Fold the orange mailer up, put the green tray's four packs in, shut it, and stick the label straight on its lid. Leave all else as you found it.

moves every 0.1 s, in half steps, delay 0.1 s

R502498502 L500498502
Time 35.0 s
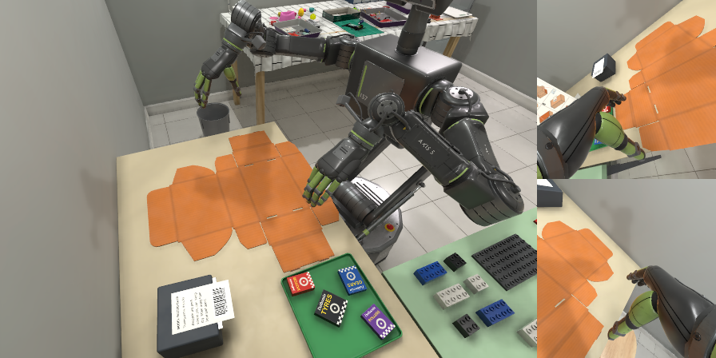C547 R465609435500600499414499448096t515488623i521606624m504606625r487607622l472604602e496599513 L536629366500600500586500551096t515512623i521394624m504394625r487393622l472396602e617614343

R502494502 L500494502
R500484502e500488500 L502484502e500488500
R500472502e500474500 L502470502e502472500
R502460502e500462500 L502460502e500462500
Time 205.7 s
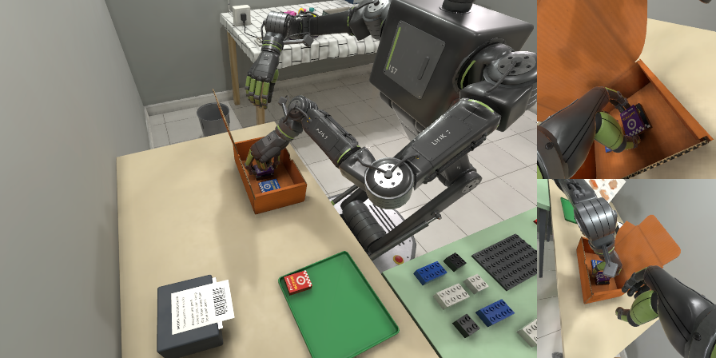C547 R498616442495599487463486408030t515524625i521569625m504569626r488570622l473572609e534595538 L497652405500600500595500531052t515489624i524421625m507422625r490457556l478458551e563608348

Lt500507500i500491500m500491500r500501502l500501502
L502498500t500505500i500493500r500501504l501502503
Lt500501500m500495500r500503505l501502505
Lr500501506l500501503
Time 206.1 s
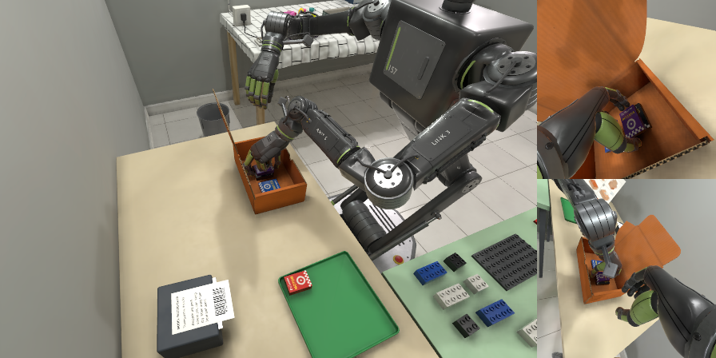C547 R498616442495599487463486408030t515524625i521569625m504569626r488570622l473572609e534595538 L497652405500600500595500531067t515495624i524413625m507413625r490458558l478459553e563608348

hold
Lr500499503l500500502
L503466495r500500502e492480494
L505420487r500500502e486460483
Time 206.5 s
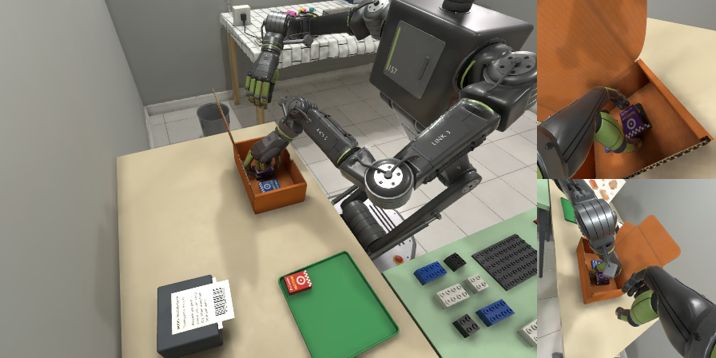C547 R498616442495599487463486408030t515524625i521569625m504569626r488570622l473572609e534595538 L497652405500600500595500531067t515494624i524413625m507412625r490459564l478461557e563606347

L511396467l500500502e493452469
L520402444e508456453
L527426420e528462434
L535458400l501500501
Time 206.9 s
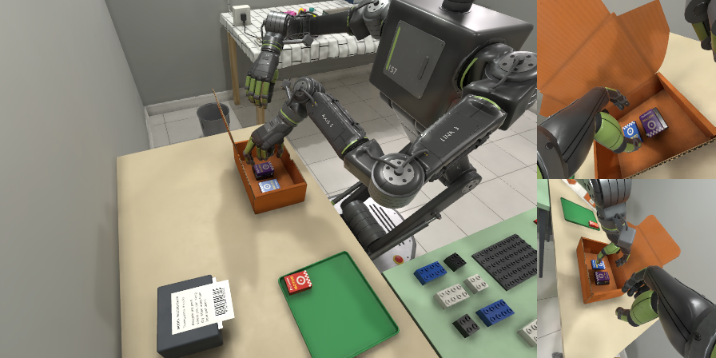C547 R498616442495599487463486408030t515524625i521569625m504569626r488570622l473572609e534595538 L499632396499600500595501531067t515494624i524413625m507412625r490459566l478461559e565597337

L537482389
L536494387
L534500386
L530502385
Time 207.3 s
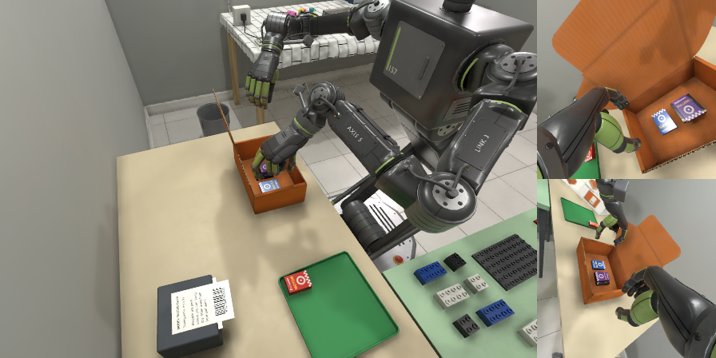C547 R498616442495599487463486408030t515524625i521569625m504569626r488570622l473572609e534595538 L506628376499600500595501531067t515494624i524413625m507412625r490459566l479461560e577596324

L527500383e586476444
L525500382
L521500383
L519504383
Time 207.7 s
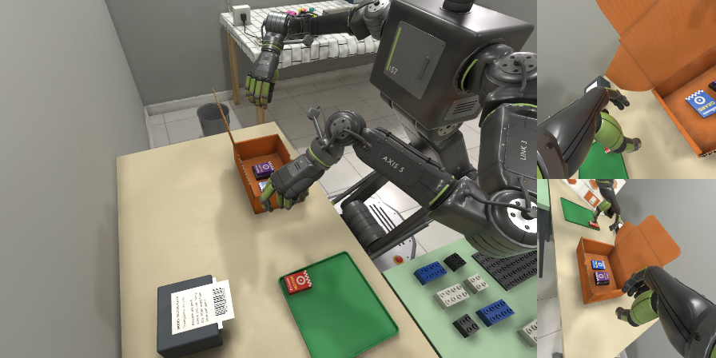C547 R498616442495599487463486408030t515524625i521569625m504569626r488570622l473572609e534595538 L512629347500600500595500531067t515494624i524413625m507412625r490459566l479461560e600590309

L517514385
L518528389
L516552406
L513580431
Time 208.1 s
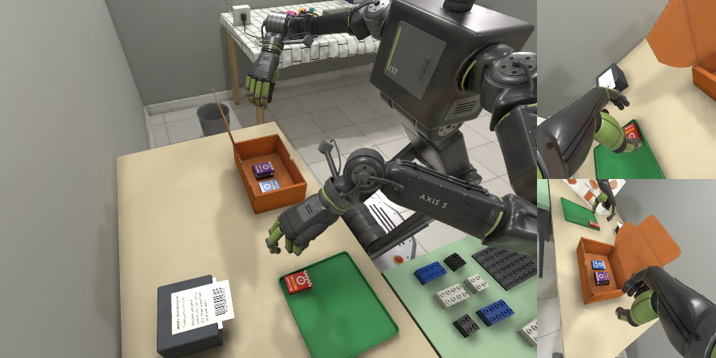C547 R498616442495599487463486408030t515524625i521569625m504569626r488570622l473572609e534595538 L515634323500600500595500531067t515494624i524413625m507412625r490459566l479461560e612589306

L508570461
L503532487
L502504500498500500500
L503498503
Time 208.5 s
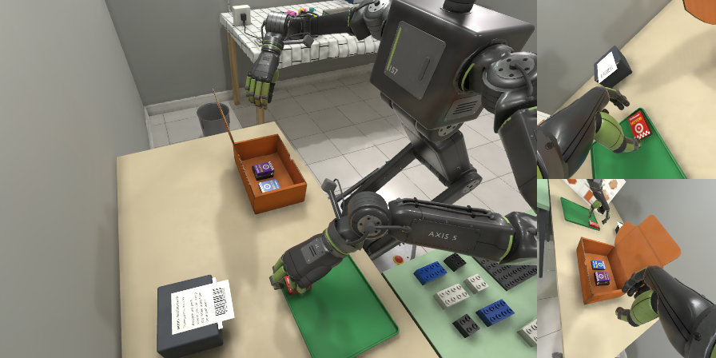C547 R498616441495599487463486408030t515524625i521569625m504569626r488570622l473572609e534595538 L516645316500600500595500531067t515494624i524413625m507412625r490459566l479461560e614591306

hold
L502512502
L504536499e498502500
L504540499e498506502
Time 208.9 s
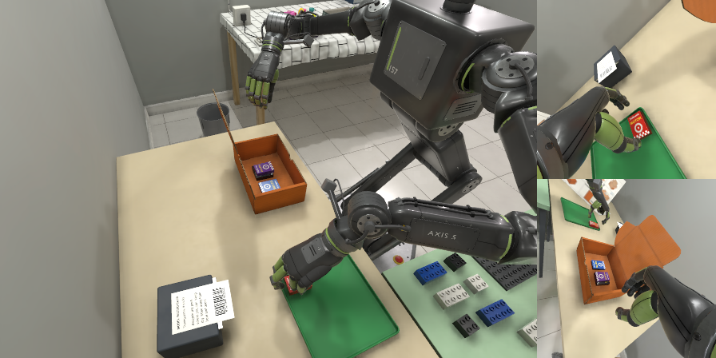C547 R498616442495599487463486408030t515524625i521569625m504569626r488570622l473572609e534595538 L516646316500600500595500531067t515494624i524413625m507412625r490459566l479461560e614591306

L504522499
L509506504
L518500506
L525498509
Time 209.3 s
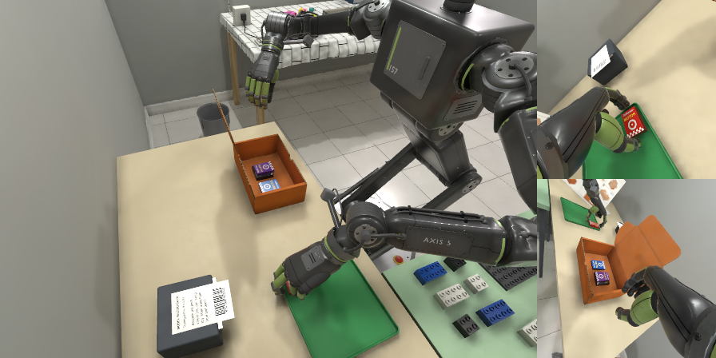C547 R498616442495599487463486408030t515524625i521569625m504569626r488570622l473572609e534594538 L517652316500600500595500531067t515494624i524413625m507412625r490459566l479461560e616592306

L525498511
L518498506
L504498501
L498502500
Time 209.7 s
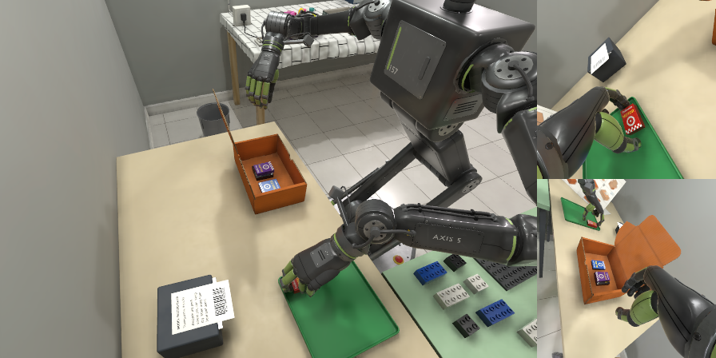C547 R498616442495599487463486408030t515524625i521569625m504569626r488570622l473572609e534594538 L521652317500600500595500531067t515494624i524413625m507412625r490459566l479461560e618591306

L498504500
L500506502
L502506502
L502506502
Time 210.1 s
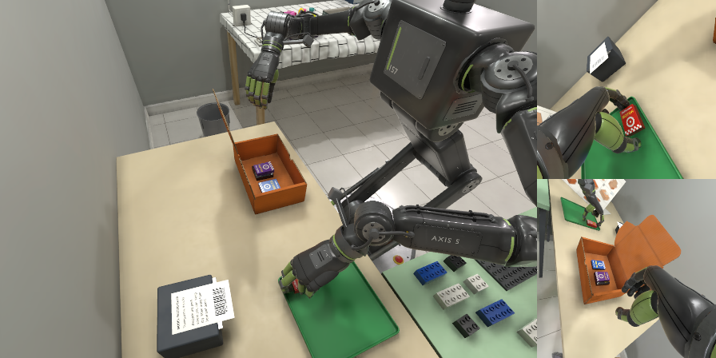C547 R498616442495599487463486408030t515524625i521569625m504569626r488570622l473572609e534594538 L521654317500600500595500531067t515494624i524413625m507412625r490459566l479461560e618592306

hold
hold
Lt500498500i500502500m500501500
Lt500495500i500505500m500505500
Lt500495500i500505500
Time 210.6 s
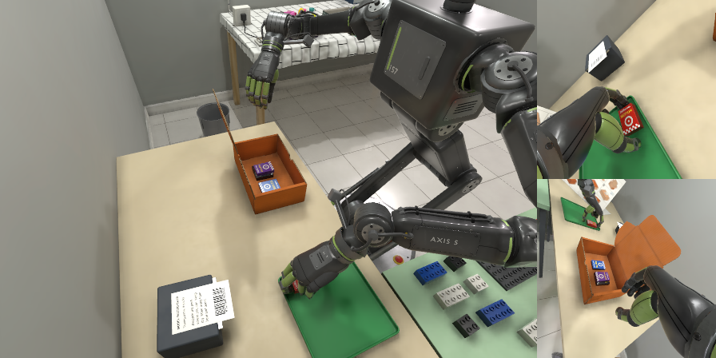C547 R498616442495599487463486408030t515524625i521569625m504569626r488570622l473572609e534594538 L521654317500600500595500531066t515494624i524413625m507412625r490459566l479461560e618592306

Lt500495500i500505500m500505500
Lt500496500i500505500m500505500
Lt500496500i500505500m500505500
Lt500496500i500505500m500505500
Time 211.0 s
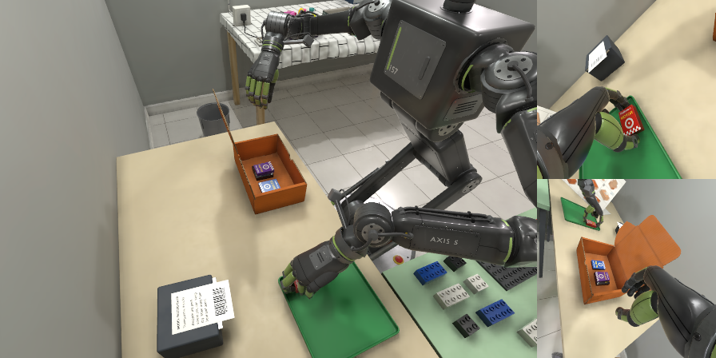C547 R498616442495599487463486408030t515524625i521569625m504569626r488570622l473572609e534594538 L521654317500600500595500531053t515488624i524420625m507419625r490459566l479461560e618592306

Lt500499500i500501500m499500500
Lt500493500i500502500m500502500r500500499l500500499
Lt500487499i500504500m500504499r500500497l500500497
Lt501485498i499506499m500507498
Li499507499r500500497l501500497
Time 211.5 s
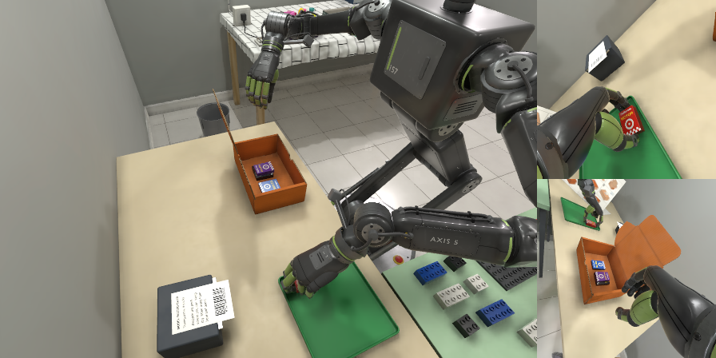C547 R498616442495599487463486408030t515524625i521569625m504569626r488570622l473572609e534594538 L521654317500600500595500531050t515486625i524421626m507420625r490460564l479461558e618592306

Lt501485498i499509499m500509498r500500497
Ll501499498
Lr500500497l500500498
hold
Lm499508499r499500497l500500498
L498466511
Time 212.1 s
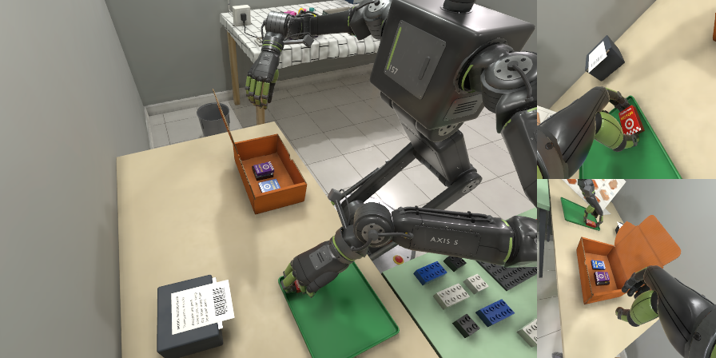C547 R498616442495599487463486408030t515524625i521569625m504569626r488570622l473572609e534594538 L521654317500600500595500531049t515486624i523422625m507421625r491460559l479460554e618592306

L494416526
L486394554r500499499l500499499
L478408585
L471434609
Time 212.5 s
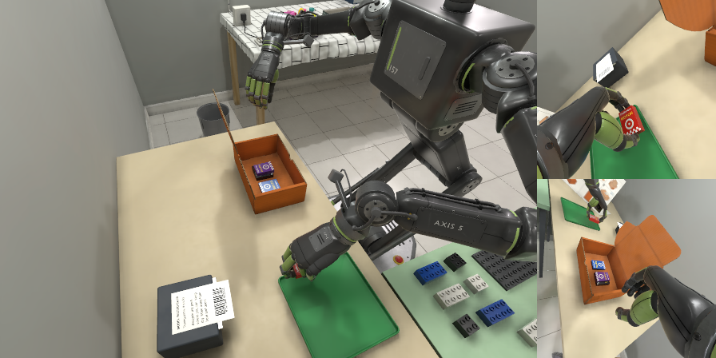C547 R498616441495599487463486408030t515524625i521569625m504569626r488570622l473572609e534594538 L520641323500600500595500531049t515486624i523422625m506421625r490460558l479460552e616589305

L467452620i500508499r500499499l500499499e416510519
L468468624
L471480627
L472490629r500498499
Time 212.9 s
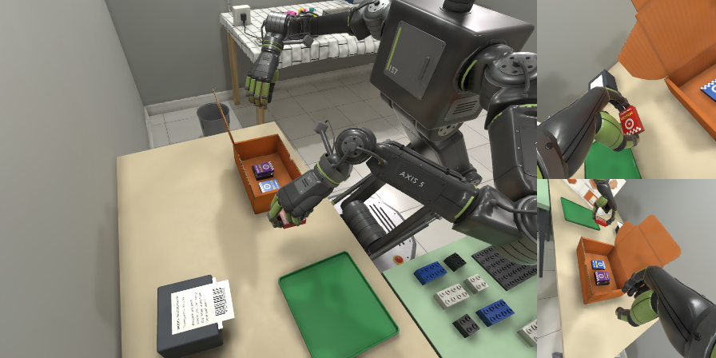C547 R498616442495599487463486408030t515524625i521569625m504569626r488570622l473572609e534595538 L512630351500600500595500531049t515486624i524422625m506421626r490458556l478458551e593593312

L469494628
L468504624e405516570
L467520618e416516574
L473554590
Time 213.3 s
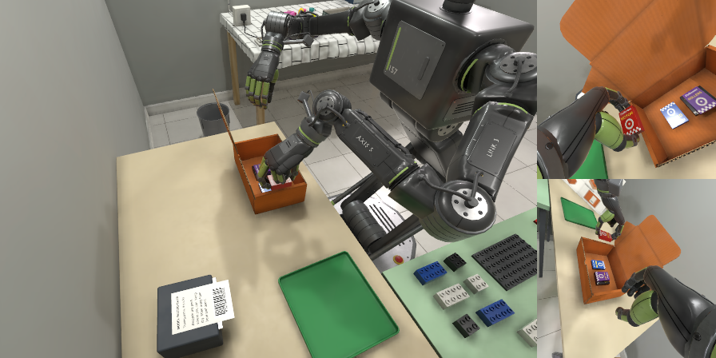C547 R498616442495599487463486408030t515524625i521569625m504569626r488570622l473572609e534595538 L506629375500600500595500531049t515486624i524422625m506421626r490457556l478458551e577596323

L484592555
L495592524
L503560505
L503534497
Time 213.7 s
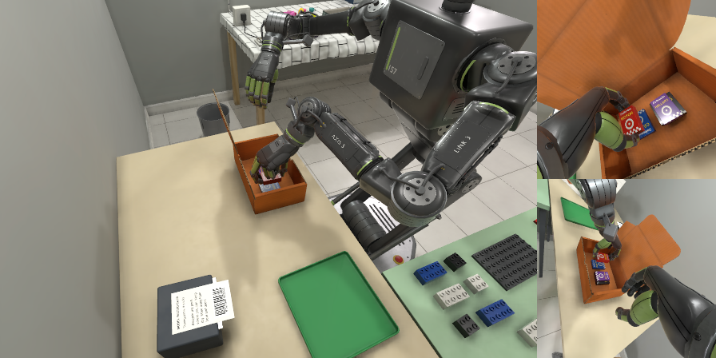C547 R498616442495599487463486408030t515524625i521569625m504569626r488570622l473572609e534595538 L502645389501600499595500531049t515486624i524422625m506421626r490457556l478458551e571605334

L503528497
L502520498
hold
hold
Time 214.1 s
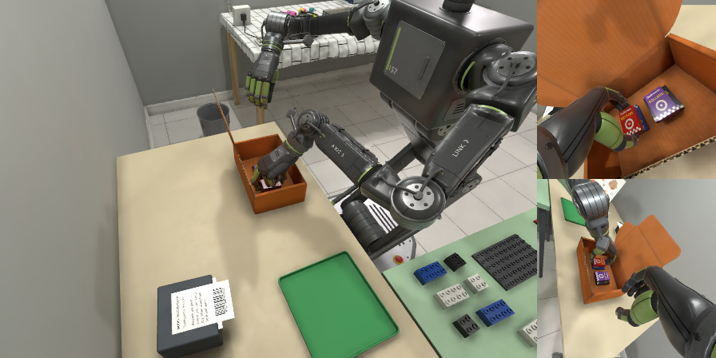C547 R498616442495599487463486408030t515524625i521569625m504569626r488570622l473572609e534595538 L502652389500600500595500531049t515486624i524422625m506421625r490457556l478458551e572608335

R505504495 Lt500485498i499507499m500507498
R521530477502498500500 L504500499t500493499i500504499m500503499
R538560459504496499500 Lt500501500i500499500m500499500
R539580456504496499500 Lt500502500i500498500m500498500
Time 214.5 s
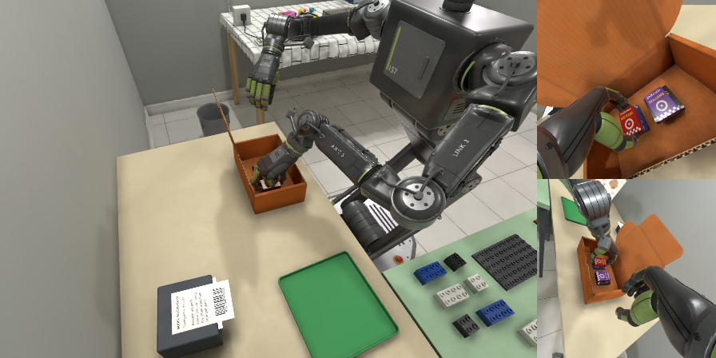C547 R501621439495599488464487408030t515524625i521569625m504569626r488570622l472572609e533598535 L502652389500600500595500531050t515487624i524422625m506421625r490457556l478458551e573608335

R529584467504496499500 L502492498t500504500i500496500m500496500
R516562482 L502458500t500504500i500495500m500495500r500502502l500501502e490478494
R507534494 L502420502t500503500r500501504l500501503e482462492
R504520499 L505400505t500501500m500499500r500502507l501502506e478456493
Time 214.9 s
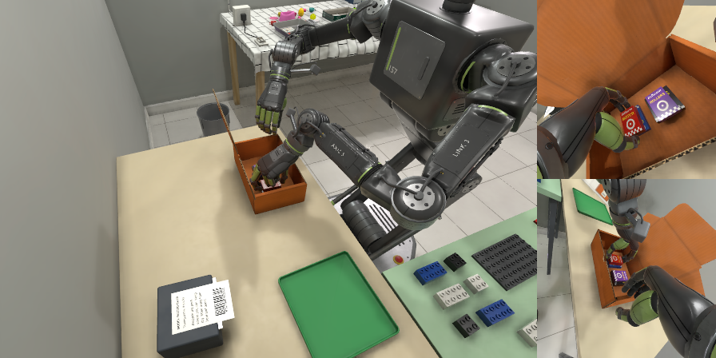C547 R505635433496599490466489407030t515524625i521569625m504569626r488570622l473572609e534605532 L502649389500600500595500531058t515490624i524418625m506417625r490457556l478459551e572606334

R504518501 L510400506l500501504e477458497
R505518503 L514402509r500500504l500500503e476456501
R503516503 L517412511r500500502l500500502
Rm500501502 L512444508r500500502
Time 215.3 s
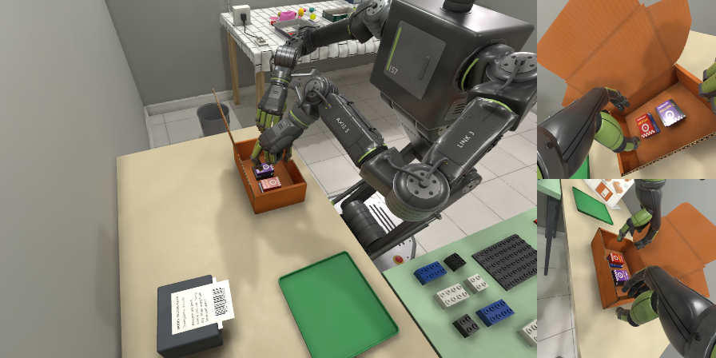C547 R505637433494599488466487407030t515524625i521569625m504568624r488570622l473572609e535606533 L504628390500600500595500531060t515491624i524416625m506416625r490459563l478460557e567597333

Rm500502503 L505480503
Lr500501501l501500501
Lr500501501
Rm499503504
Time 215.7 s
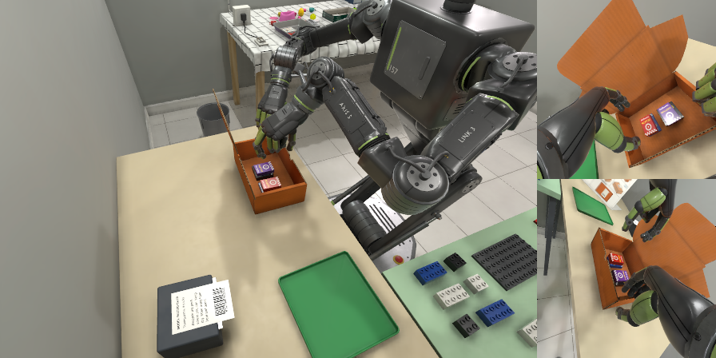C547 R505637433494599488466487407030t515524625i521569625m504568623r488570622l473572609e535606533 L505621391500600499595500531060t515491624i524416625m506416625r490460566l479460559e565594334

Rm499504504 Ll500501501
hold
R503516505505500495500m500505504 L500500498
hold
R503516503m500505504
L502498500
hold
Rm500506505 L498486498500500502500t500495500i500505500m500505500
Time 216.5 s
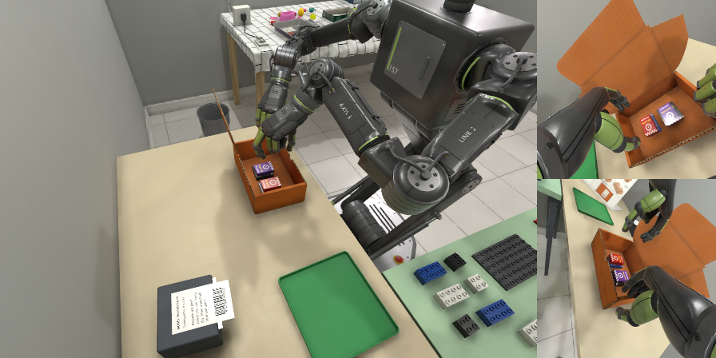C547 R505637433495599488466487407030t515524625i521569625m504568625r488570622l473572609e535606533 L505621391500600499595500531060t515491624i524416625m506416625r490460566l479461560e565594334

L483442496498500509500
L470398494495500515500t500495500i500505500m500505500
Rm500507504 L462380494496500517500t500496500i500505500m500505500
L456380494496500517500t500496500i500505500m500505500e474432514
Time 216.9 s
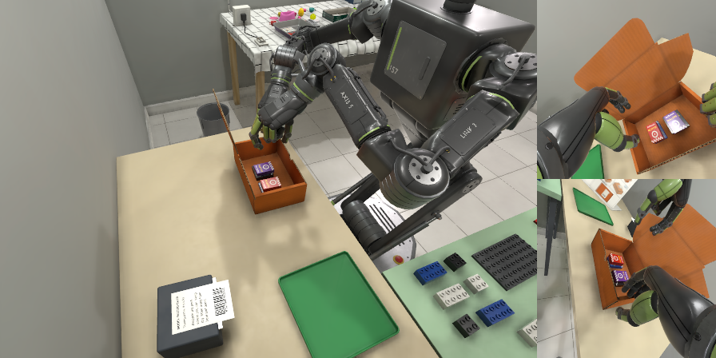C547 R505637433495599488466487407030t515524625i521569625m504568626r488570622l473572609e535605533 L502610390494600498595506530051t515487624i524421625m506421625r490460566l479461560e563589335

Rm499507503 L449382491494500518500t500496500i500505500m500505500e475428518
Rm499507503 L438394487493500516500t500496500i500505500m500505500e478436521
Rm499508503 L416424484495500513500t500496500i500505500m500505500e479450525
L408466482496500511500t500496500i500505500m500505500
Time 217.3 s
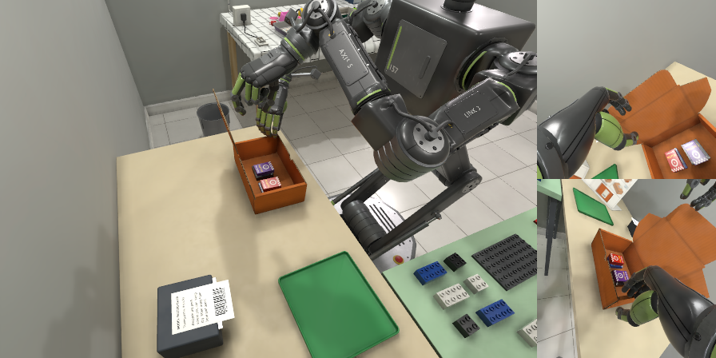C547 R505637433495599488466487407030t515524625i521569625m504569626r488570622l473572609e535605533 L490585388482598494593519530040t515482624i524427625m506427625r490460566l479461560e558574338

L440538487t500496500i500505500m500505500
L476582493t500496500i500505500m500505500
L497570497t500495500i500505500m500505500
Lt500495500i500505500m500505500
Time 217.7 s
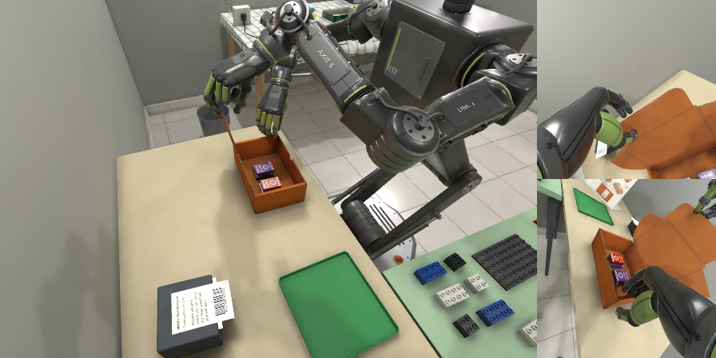C547 R505637433495599488466487407030t515524625i521569625m504569625r488570622l473572609e535606533 L476589386478597492593523530029t515477624i524433625m506434625r490460566l479461560e556576341

Lt500495500i500505500m500505500
L502500500t500495500i500505500m500505500
Lt500495500i500505500m500505500
Lt499495500i500505500m500505500
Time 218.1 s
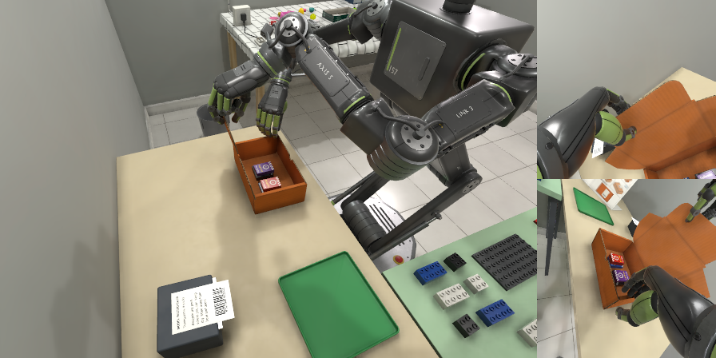C547 R505637433495599488466487407030t515524625i521569625m504569625r488570622l473572609e535606533 L477592386477597492592524530016t516471625i524440625m506440626r490460566l479461560e556578341

Rm500508503 Lt499495500i500506500m500506500
Lt500495500i500506500m500506500
Lt500495500i500505500m500505500
Lt500495500
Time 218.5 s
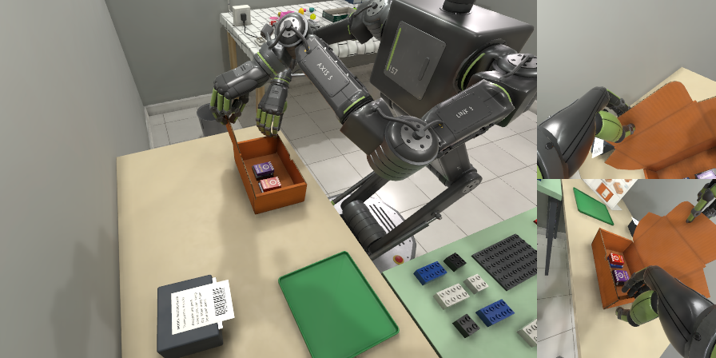C547 R505637433495599488466487407030t515524625i521569625m504569625r488570622l473572609e535606533 L476592386477597492592524530002t515465625i524447626m506447626r490460566l479461560e556578341

Lt501491497i499505498m500504498l500500499
L502502500499498504500t502479491i497511495m499509494r500500498l501499498
Rm499507504 L508506500494498518500t504468484i495516492m498514491r500500497l501500497
L519508504491500531500t505467484m498514491l501500497
